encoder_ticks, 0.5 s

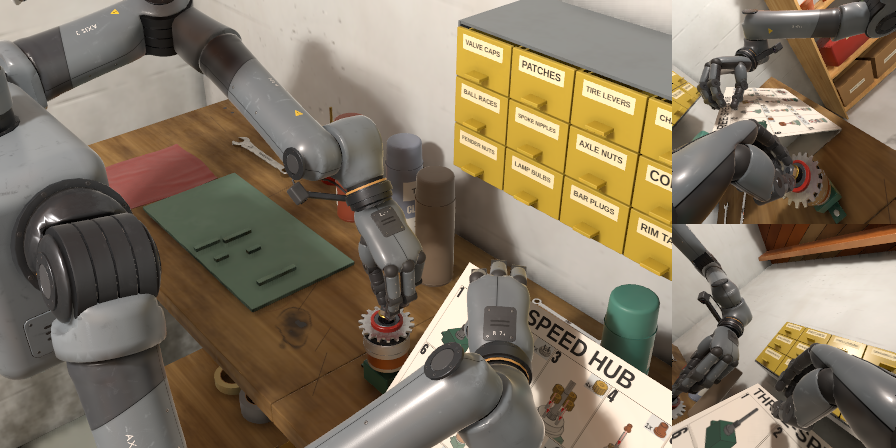R joints -11 22 41 120 109 -71 -56, 474 -358 1131, 62 55 -56, 40 39 83, 12, tips 17 32 124, 25 61 124, 6 61 124, -14 61 121. L joints 98 27 -94 99 103 -32 -11, 453 -194 1043, 2 -1 -100, 10 100 0, 3, tips 16 -36 123, 25 -63 126, 6 -48 122, -14 -42 57. Torso joints 754. Base. Camera -139 -918 1780, 48 69 -54, 80 -60 -5
1928,2297,2510,3416,3290,1239,1405,12,17,32,124,25,61,124,6,61,124,-14,61,121,3159,2356,982,3178,3223,1680,1924,3,16,-36,123,25,-63,126,6,-48,122,-14,-42,57,754,0,0,2048

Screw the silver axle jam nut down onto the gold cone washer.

1924,2293,2510,3419,3290,1239,1401,13,17,32,123,25,61,125,6,61,125,-14,61,121,3010,2247,1190,2972,3357,1331,1408,0,18,-36,123,25,-62,126,6,-49,122,-13,-42,57,757,0,0,2048
